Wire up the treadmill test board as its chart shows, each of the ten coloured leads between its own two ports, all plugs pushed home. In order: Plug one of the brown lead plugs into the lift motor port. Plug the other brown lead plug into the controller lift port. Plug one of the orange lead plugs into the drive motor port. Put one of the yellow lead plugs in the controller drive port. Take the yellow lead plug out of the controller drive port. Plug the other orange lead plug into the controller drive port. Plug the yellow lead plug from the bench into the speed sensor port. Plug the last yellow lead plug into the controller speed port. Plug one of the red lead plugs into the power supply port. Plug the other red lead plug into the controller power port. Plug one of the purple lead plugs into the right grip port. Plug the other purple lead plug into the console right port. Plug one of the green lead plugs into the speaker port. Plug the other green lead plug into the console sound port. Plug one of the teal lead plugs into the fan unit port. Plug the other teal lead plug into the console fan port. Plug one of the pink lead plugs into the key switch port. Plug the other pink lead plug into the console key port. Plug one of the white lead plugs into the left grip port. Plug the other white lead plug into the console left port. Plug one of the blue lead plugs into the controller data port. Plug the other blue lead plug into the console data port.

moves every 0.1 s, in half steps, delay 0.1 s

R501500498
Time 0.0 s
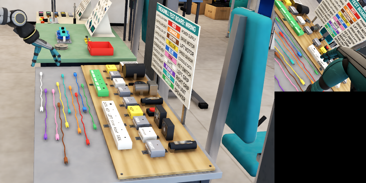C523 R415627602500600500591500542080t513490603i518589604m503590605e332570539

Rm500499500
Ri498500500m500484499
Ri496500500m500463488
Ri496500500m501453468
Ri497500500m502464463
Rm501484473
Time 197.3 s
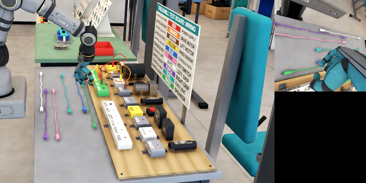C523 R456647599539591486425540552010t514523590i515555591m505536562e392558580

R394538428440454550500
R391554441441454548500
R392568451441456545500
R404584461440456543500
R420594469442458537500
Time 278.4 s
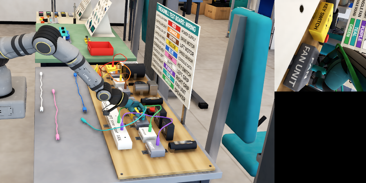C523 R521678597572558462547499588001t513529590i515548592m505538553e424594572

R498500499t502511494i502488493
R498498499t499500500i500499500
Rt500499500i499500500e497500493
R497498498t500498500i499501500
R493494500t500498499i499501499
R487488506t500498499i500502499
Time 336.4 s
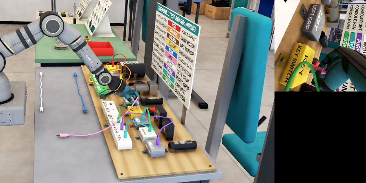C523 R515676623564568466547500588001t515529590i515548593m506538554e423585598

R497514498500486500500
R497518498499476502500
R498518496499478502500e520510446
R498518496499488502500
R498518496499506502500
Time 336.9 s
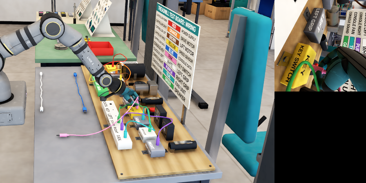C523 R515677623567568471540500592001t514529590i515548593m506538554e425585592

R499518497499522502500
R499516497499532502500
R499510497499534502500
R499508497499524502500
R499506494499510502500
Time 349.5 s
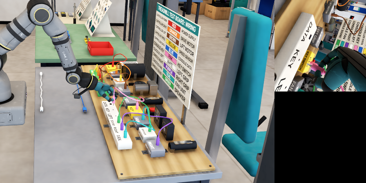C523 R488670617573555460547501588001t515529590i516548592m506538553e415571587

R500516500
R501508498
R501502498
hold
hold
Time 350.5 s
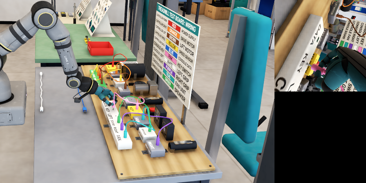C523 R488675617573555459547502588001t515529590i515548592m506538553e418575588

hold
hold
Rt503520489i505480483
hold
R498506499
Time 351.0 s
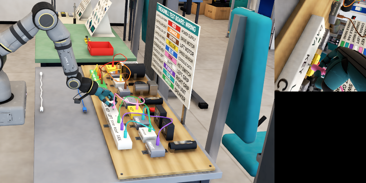C523 R488675617573555459548502588001t515529590i515548592m506538553e419576589

R498510499
R498516499
R497522498
R497524498
R496524500e515518495
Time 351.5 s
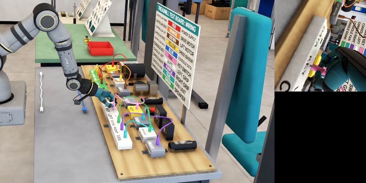C523 R488677617573555459548502588001t514529590i515548592m506538553e420577589

R497522498e512516496
R499514497
R499508497
R499502497
R499500497
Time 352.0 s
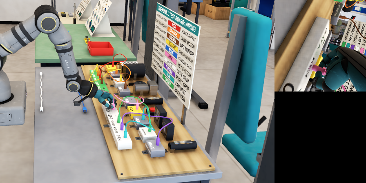C523 R488678617573555459548502588001t513529590i515548592m506538553e421578589

hold
hold
Rt505519490i505480484
R499498497t502510496i502489493
R499496497t499500500i500499500
Rt499499500i499501500
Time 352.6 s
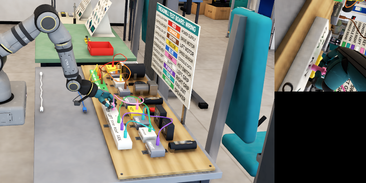C523 R488678617573555459547502588002t514529590i517548592m506538553e421578589

R498498499t499498500
R494494501t500498499i500502499
R486486508t500497500i500503499
R469476516t500493501i499508499m500499504
R454464525t501496501i499506500m500498506
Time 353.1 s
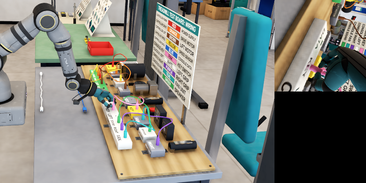C523 R486677618573555459547502588007t513525590i515552591m506538553e420577589

R444448529m500499506
R441430529t501501500m500500505
R451406521m500500504
R467388519
R506386532
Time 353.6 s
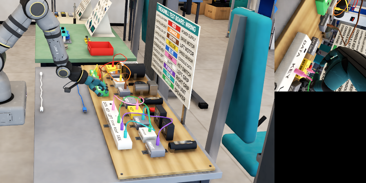C523 R476663623573555459547502588012t514522591i515557592m506536561e409567590

R540398549
R560422554
R557446548
R539470529
hold
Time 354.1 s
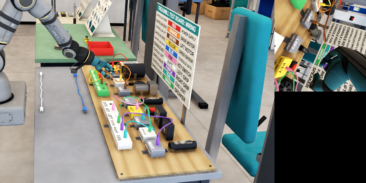C523 R483645632573555459548503588012t514522591i515557592m506536562e398560590

hold
R501498498
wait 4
R502500497
hold
hold
hold
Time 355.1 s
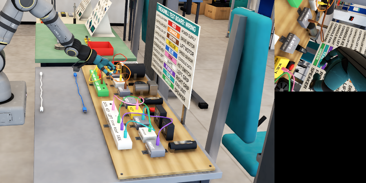C523 R484644633573555459547502588012t514522591i515557592m506536562e398560591

hold
R489498510507502504500t500501499i500498499
R478498524517504511500t500504499i500496499m500500499
R457496546533508519500t500501500i500499500m499500500
R441496567547512527500
R429494587559514535500m500500501
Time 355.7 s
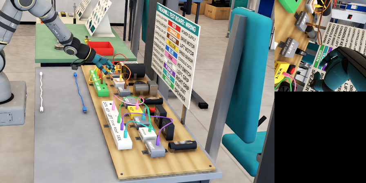C523 R481645637569562463549498587008t514524590i515554591m505536562e397559591

R422494605567514540500t500499500e487492499
R420494615570512542500e497498498
R420494620572512543500
R414496618570510542500
R407498618567508540500
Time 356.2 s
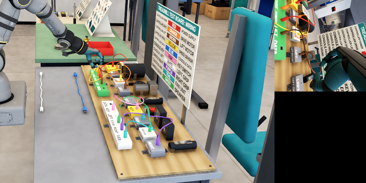C523 R464644659546589492561475575010t514523590i515556591m505536562e395558591

R396498612561506538500
R386500606558506536500
R376502597550508534500
R368504590544508532500e522518525
R364506585535510531500
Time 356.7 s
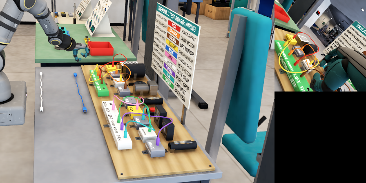C523 R441645683521593530574465558010t514523590i515556591m505536562e398560593

R362510581529510533500
R364512585523512531500
R368512590520512532500
R374516598515514533500
R380520601514514535500
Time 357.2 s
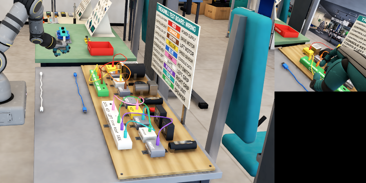C523 R415646700505588547584471545010t514523590i515556591m505536562e401566604

R388536600515516536500e502578598
R398554594520518536500
R415582579523518535500
R431606565525518532500
R447622547523514524500
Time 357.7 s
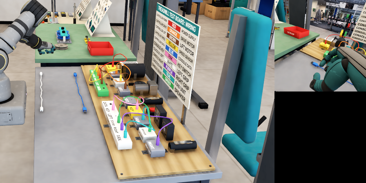C523 R390653721490581557594489533010t514523590i515556591m505536562e400582624

R462626535520510517500
R475604522512506510500
R484576514
R494542506
hold
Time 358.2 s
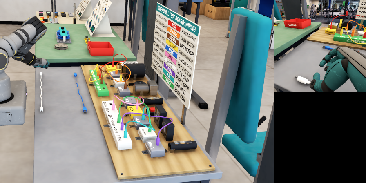C523 R379678730483571568597500523010t514523590i515556591m505536562e396601636

hold
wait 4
R503496499
hold
hold
hold
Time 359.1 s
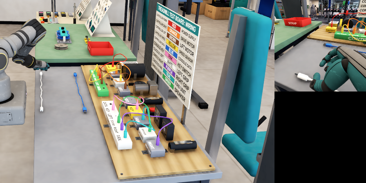C523 R379680731483571569597500523010t514523590i515556591m505536562e395603637

R497506508
R494514520
R491530537
R488540549
R488546549
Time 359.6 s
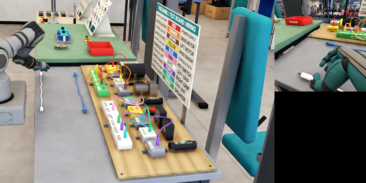C523 R378683735483571569597500523010t514523590i515556591m505536562e393606638

R489544543
R494536529
R497524517t500503500i500498500
R500514507t500505500i500495500
R502508501
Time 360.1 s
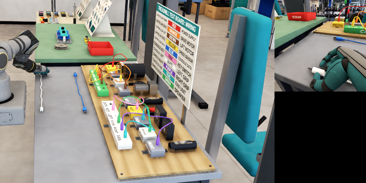C523 R376691742483571568597500523009t514524590i515555591m505536562e386617642

R500506500i500495500
Rt500497500i501495500
Ri501495500
Rt500501499i500497499
Rt501513494i501491494m500500499
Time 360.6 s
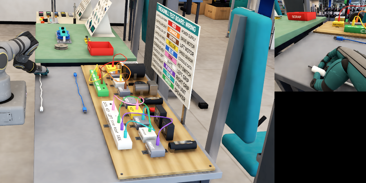C523 R376692743484571569597500523005t514524591i516548592m505536562e385618642

Rt502521489i503486489m500500497
Rt503522487i504484487
Rt503523487i504482487m500500497
Rm500500497
R501498498t503522486i504481486
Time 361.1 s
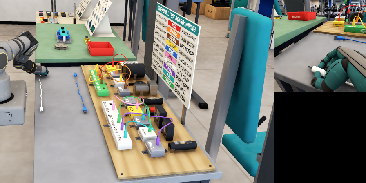C523 R376692743483571569597500523002t515527590i516547591m505537559e385618642

R501492498m500500498
R503480499i505480484m500500498
R503462499t502519488i504481485m500500498
R503448499t502515492i503484489m500500498
R501450498t501511495i502488492m500500498
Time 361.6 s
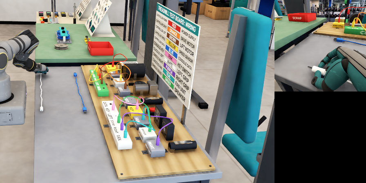C523 R376689743483571569597500523002t515528590i515548593m506537555e386616642

R501460498t501509495i502490493m500500498
R501476498m500501498
hold
hold
hold
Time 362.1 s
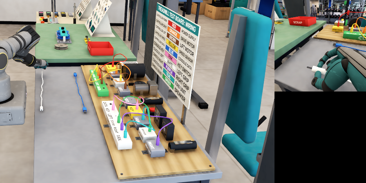C523 R376682743483571569597500523002t514528590i518548592m506538553e387611641

R508484491498500499500e515494495
R515468484494498498500e526476488
R529438469486494496500t503510496i500490493e542442474
R541414457478488493500
R554390444470484491500t503511495i501489493
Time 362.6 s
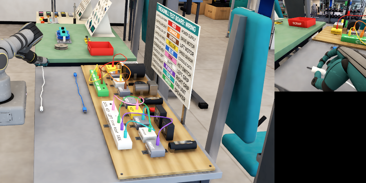C523 R378678741483573566597500524003t514528590i517548592m505538552e391608639

R563380433464482489500t503514493i501487491
R571386422458480488500t503516491i503486490
R579398412453476485500t502519489i504484489
R587420403452476482500t502521487i504483487
R595438394452474479500t503522485i505481485e538438417
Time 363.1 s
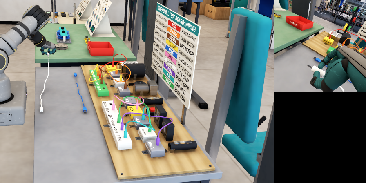C523 R392654724484590541592499538003t516527591i515547591m505538552e401586626

R599454387453476477500
R604464383453476477500
R604470383456476477500
R605474382457476475500
R605476382456476472500
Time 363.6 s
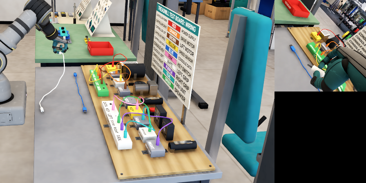C523 R414646701496600508584499554003t516527591i515547591m505538552e408574609

R607478383457476471500
R611482388458476469500
R617488396461476468500
R623496405462476467500
R631502415465478466500t501521485i504483487
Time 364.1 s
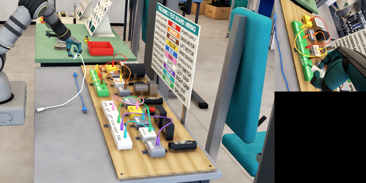C523 R437642677519596481573499568003t516527591i515547591m505538552e407567595

R635508420466478464500i504482487e518506476
R638510424466478464500t502522484i505481486
R638512424467476463500
R639514425470476462500
R638514424472476461500
